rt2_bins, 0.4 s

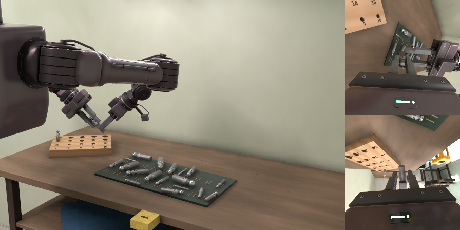R 521 -7 152, -25 66 -71, -94 -35 -1, 28. L 510 24 163, 25 -66 -71, 25 -66 71, 17. Base. Camera -659 -928 586, 85 45 -25, 47 -88 2

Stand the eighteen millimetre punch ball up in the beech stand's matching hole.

0 130 114 123 112 110 163 191 135 151 132 144 133 124 255 128 128 128
